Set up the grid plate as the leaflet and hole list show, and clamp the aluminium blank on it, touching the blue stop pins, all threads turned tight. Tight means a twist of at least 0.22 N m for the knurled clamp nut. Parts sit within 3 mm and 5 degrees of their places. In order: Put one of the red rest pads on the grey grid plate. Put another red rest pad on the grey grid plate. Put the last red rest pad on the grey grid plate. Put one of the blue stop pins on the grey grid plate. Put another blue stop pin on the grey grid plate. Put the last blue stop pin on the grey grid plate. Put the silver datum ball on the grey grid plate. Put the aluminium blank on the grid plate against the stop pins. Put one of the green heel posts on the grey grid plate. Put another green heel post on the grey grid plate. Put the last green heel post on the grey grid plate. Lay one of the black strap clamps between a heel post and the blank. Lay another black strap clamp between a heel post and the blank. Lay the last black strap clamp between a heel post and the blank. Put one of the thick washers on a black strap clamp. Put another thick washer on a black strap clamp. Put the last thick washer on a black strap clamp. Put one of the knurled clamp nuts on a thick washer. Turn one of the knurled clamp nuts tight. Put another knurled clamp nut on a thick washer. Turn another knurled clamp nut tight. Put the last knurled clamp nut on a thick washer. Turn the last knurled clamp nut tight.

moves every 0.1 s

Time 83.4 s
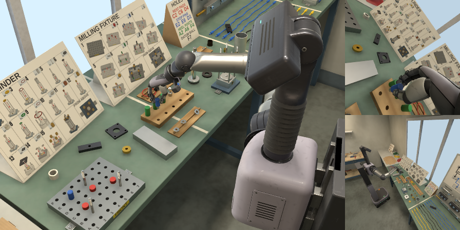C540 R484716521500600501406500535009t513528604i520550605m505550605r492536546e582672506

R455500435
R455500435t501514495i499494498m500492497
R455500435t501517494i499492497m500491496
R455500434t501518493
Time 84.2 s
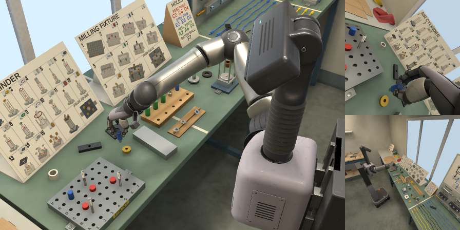C540 R452717475501600500406500535009t513528604i520550605m506549605r492536546e538646498

R456508437t501516495i498493498
R462514444t501515495i498494498m499492496
R470521455t501514495
R480523469t501513495i499494498
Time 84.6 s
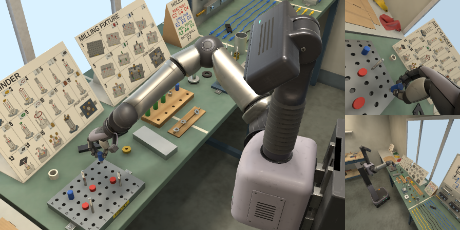C540 R442722461501600500406501535009t513528604i520550605m505549605r492536546e525646489

R489520483t501512496m499493497
R496514492
Rt501515495
Ri499493498m500492497
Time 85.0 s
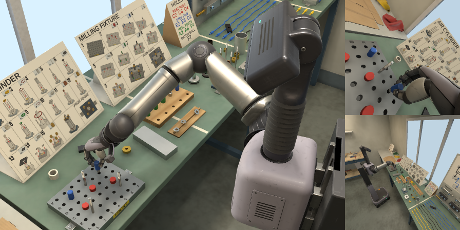C540 R440727458500600500406500535009t513528604i520550605m505549605r492536546e519648486

Rm500492496
hold
hold
Rt501513496i498494498m500493497
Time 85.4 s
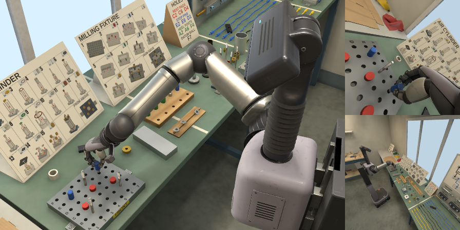C540 R440727458500600500406500535009t513528604i520550605m505549605r492536546e519648486

R500499499
Rt501512496
Rm500494497
Ri499495498
hold
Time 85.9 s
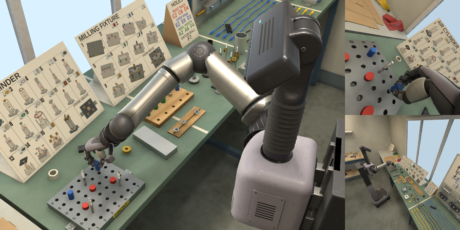C540 R440727458500600500406500535009t513528604i519550605m505549605r492536546e519649486

hold
hold
R501499499t501514495i499493498m500492497
Rt501515494m500492496
